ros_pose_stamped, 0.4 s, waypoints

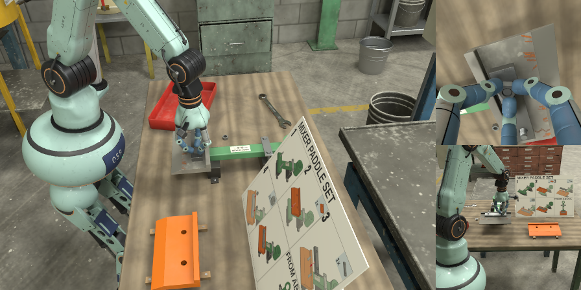R 390 -100 121, 1 0 -100, -88 48 -1, 14, tips 0 -16 146, 11 7 146, -13 9 146. Base. Camera 683 -879 783, -22 75 -62, 97 25 -4
pose: {position: {x: 0.3905, y: -0.0995, z: 0.1213}, orientation: {x: -0.512, y: 0.859, z: -0.001, w: 0.004}}
gripper: {position: 0.0136}
thumb: {thumb_x: 0.0000, thumb_y: -0.0158, thumb_z: 0.1460}
index: {index_x: 0.0112, index_y: 0.0068, index_z: 0.1461}
middle: {middle_x: -0.0127, middle_y: 0.0088, middle_z: 0.1456}
base: {forward: 0.0000, left: 0.0000, turn_left: 0.000}

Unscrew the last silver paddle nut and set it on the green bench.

pose: {position: {x: 0.3917, y: -0.0987, z: 0.1213}, orientation: {x: -0.537, y: 0.844, z: -0.001, w: 0.005}}
gripper: {position: 0.0003}
thumb: {thumb_x: 0.0005, thumb_y: -0.0116, thumb_z: 0.1437}
index: {index_x: 0.0052, index_y: 0.0040, index_z: 0.1431}
middle: {middle_x: -0.0070, middle_y: 0.0057, middle_z: 0.1426}
base: {forward: 0.0000, left: 0.0001, turn_left: 0.000}
